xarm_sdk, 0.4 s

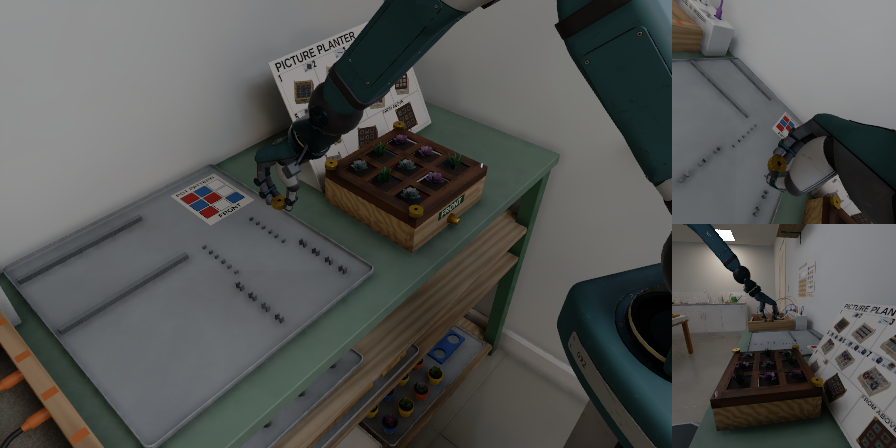R 402 -484 174, 1 0 -100, 55 -83 0, 20, tips 15 29 124, 24 64 125, 7 63 125. Base. Camera 502 236 730, -20 -73 -65, -96 27 -1
arm.set_servo_cartesian([402.3, -483.7, 174.1, 179.8, -0.2, 33.5])
arm.set_gripper_position(174)
arm.move_thumb(15.1, 28.8, 124.3)
arm.move_index(24.0, 63.7, 125.4)
arm.move_middle(6.7, 63.1, 124.6)
base.move(0.0, 0.0, 0.0)

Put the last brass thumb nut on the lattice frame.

arm.set_servo_cartesian([289.4, -510.6, 173.9, 179.9, -0.2, 22.7])
arm.set_gripper_position(44)
arm.move_thumb(16.1, 40.6, 121.3)
arm.move_index(22.9, 57.7, 123.4)
arm.move_middle(6.5, 58.4, 122.9)
